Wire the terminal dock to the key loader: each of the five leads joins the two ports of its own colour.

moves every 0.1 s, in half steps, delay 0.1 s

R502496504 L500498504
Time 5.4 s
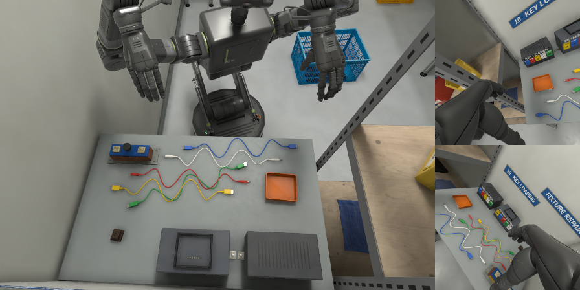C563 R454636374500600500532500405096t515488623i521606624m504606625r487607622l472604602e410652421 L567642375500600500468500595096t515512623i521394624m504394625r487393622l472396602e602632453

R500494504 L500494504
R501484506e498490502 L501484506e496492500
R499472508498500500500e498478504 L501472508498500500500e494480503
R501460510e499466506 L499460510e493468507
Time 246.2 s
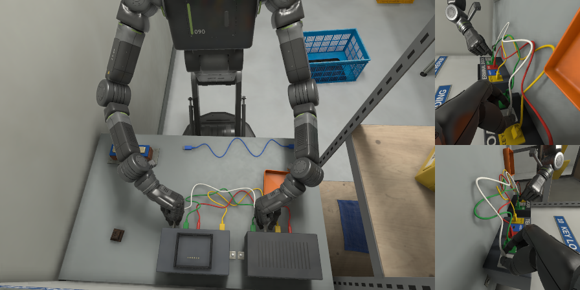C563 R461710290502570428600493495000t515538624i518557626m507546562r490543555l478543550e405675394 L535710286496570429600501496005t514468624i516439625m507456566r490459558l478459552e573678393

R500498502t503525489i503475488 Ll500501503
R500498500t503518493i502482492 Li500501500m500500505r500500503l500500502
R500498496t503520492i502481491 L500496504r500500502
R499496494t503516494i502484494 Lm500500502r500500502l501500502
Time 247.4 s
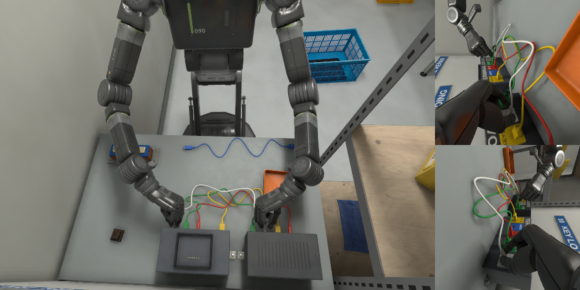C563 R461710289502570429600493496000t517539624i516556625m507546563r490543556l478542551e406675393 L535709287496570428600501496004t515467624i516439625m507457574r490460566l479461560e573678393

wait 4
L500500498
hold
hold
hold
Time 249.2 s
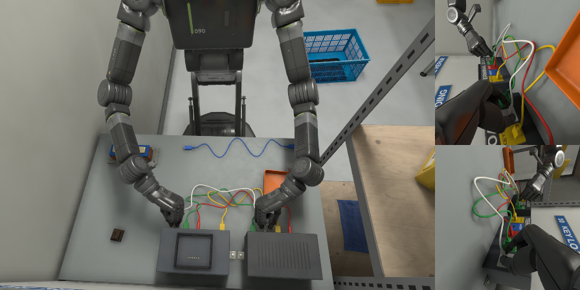C563 R461710289502570429600493496000t517539624i516556625m507546563r490543556l478542551e407674393 L535709287496570428600501496004t515467624i516439625m507457574r490460566l479461560e573678392

hold
R493496487t502535481i508464478
Rt501536480i508463477
R492496485
R492496483
R492496481
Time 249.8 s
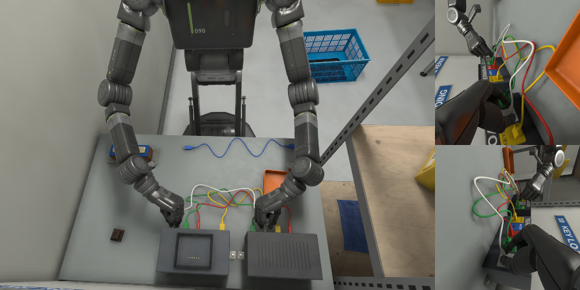C563 R461710288502570429600493496000t517539624i516556625m507546563r490543556l478542551e407674392 L535709287496570428600501496004t515467624i516439625m507457574r490460566l479461560e573678392

R492496479
Rt505536480i508464478
hold
R495498490
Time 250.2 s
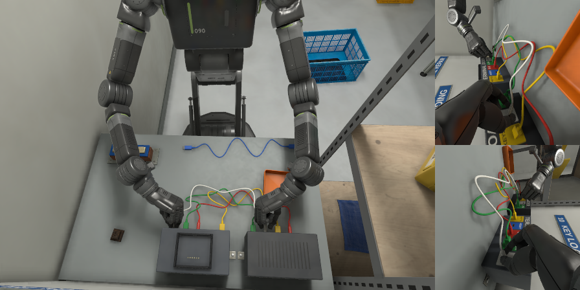C563 R460709288502570429600493496000t517539624i516556625m507546563r490543556l478542551e407674392 L535709287496570428600501496004t515467624i516439625m507457574r490460566l479461560e573678392

R498498496
R498498498
R500498500
hold
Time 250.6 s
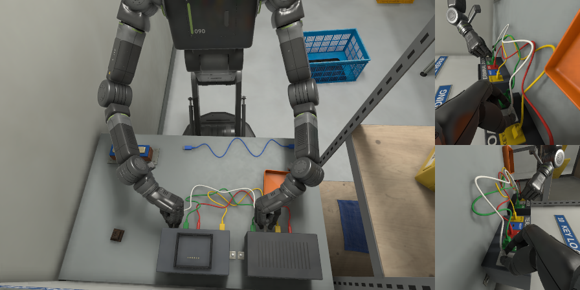C563 R460709288502570428600493496000t516539624i516556625m507546563r490543556l478542551e407674392 L535709286496570429600501496004t515467624i516439625m507457574r490460566l479461560e573678392

Rt504537479i508464478
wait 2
R500498500t504534482i507466481 Lt500498500i500503500
R500498502t503527487i506473486 L498498502t500495500i500505500
R500498504t502523490i504477489
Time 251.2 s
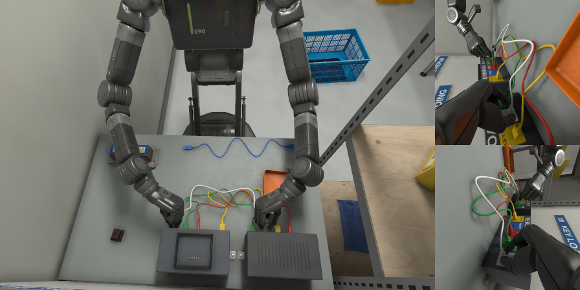C563 R461709288502570428600493495000t516539624i516556625m507546563r490543556l478542551e406675393 L535709286496570429600501496002t515466624i516440626m507457574r490460566l479461560e573678392

Rt502520492i504480491 Lt500495500i500501500
R502498504t501512496i502487496 Lt500497499i501504499
R503498506t500507498i501493498 L500496502t500494497i501508497m500500498r500500498l500500498
Rt500507498i501494498m500499501r500500501 Lt501490496i502513495m500500497r500500497
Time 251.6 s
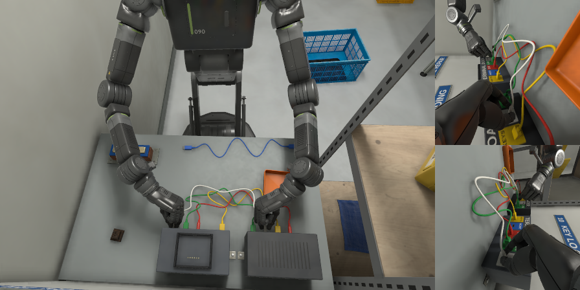C563 R461709288501570428600493495000t515537624i516557625m507546563r490543556l478542551e406675393 L534709286496570429600501496000t515464625i516442626m507457574r490460566l479461560e573678393

Ri501494498r500499501 Lm500500497l501500497
Rt501507498m500499502r500499502l501500501 Lt501489496i502511496m500500497r500500497
Ri501495498l501499502 Lm500500497r500500497l501499498
Rm500500502 Lm500500497l500500498
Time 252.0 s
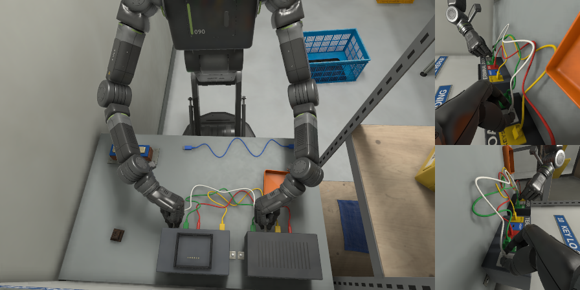C563 R461709288501569428600493495000t515537625i516557625m507544564r490542558l479541552e406675393 L534709286496570429600501496000t515464624i516444625m507457569r491460562l479460556e573678393

Rt501508497i501494498 Lt501489497m500500497r500500497l500500498
Rt501509497i501492498
Rt502510497m500500499r500500499l500501499 Lm500500497r500500497l500499498
Rt502511497i502490497m500500498
Rt502512496i502489496r500501498 L501496506m500500497r499499498l500499498
Rt502513496l500500499
Rm500500499
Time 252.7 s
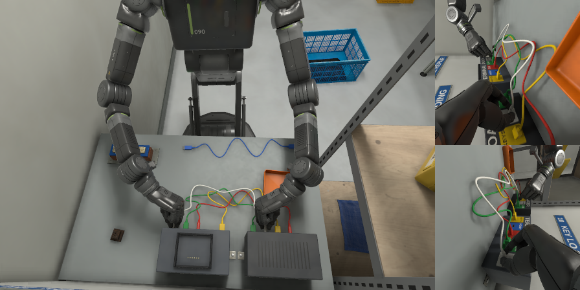C563 R461709288501569428600493495000t515537624i516557626m507545564r490543557l478542552e406675393 L534709286496570428600501496000t515464624i516444625m507456564r490460558l479459552e573678393

Rt502512496 Lt502489496m500499499r500499499l500499499
hold
hold
Rt501506498i501495498 L500498504t503480492i503519492m500500501r500499500
R500498502t500501500i500500501 Lt505468484i506531483l500500501
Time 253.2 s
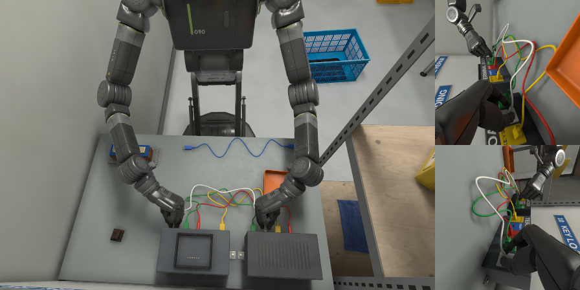C563 R461709288501569428600493495000t515537624i516557625m507545563r490543556l478541551e406675393 L534709286496570428600501496000t515463624i516444625m507455563r490458557l478458551e573678393

Rt500499500i500501500 L500498504t506463480i508536479r500499500l501500500
Rt500498500i500501500 Li508536478m500499499
Rt500498500i500502499 L502498500r500499499l500500499
Rt501498500 L502498496
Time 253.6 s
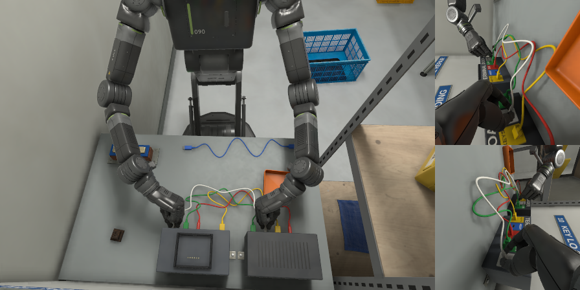C563 R461710288502570428600493495002t514535625i516559626m507545563r490543556l478541551e406675393 L535709286496570429600501496000t515462623i516444625m507455563r490458557l479458551e573678393

R500494504i500502500 L503498492
R500494504m500499503r500498502l500499501 L503496488
R501496506m500500504r500498504l500499503 L505496485498500498500
R500498504m500498506r500498507l501497504 L504496483
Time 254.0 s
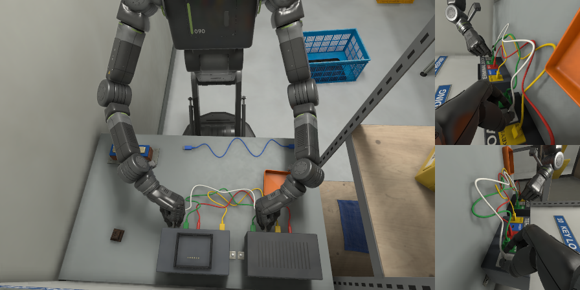C563 R461709289502569428600493495004t515533625i516561626m507544565r490542558l478540552e406675393 L535709285496570429600500495000t515462623i516444625m507455563r490457556l478458551e572677391

Rm499500506l501499505 L504496481
R500498500r500500503 L504496481
R500498500m499501504r500500502l500500502 L504496483
Rm500500502r500500502l500500502
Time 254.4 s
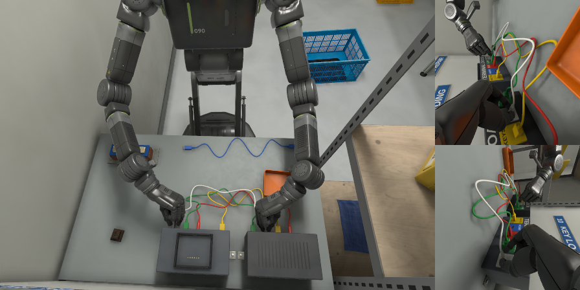C563 R461709290502569428600493495004t515533625i516561626m506544571r490541563l479539557e406675393 L535709284496570429600500495000t516462623i516444625m507455563r490457556l478458551e571676390

Ri499500500m500500502 L503496492
Rm500500502r500500502l500500502 L502496498
L502498502
L502498504
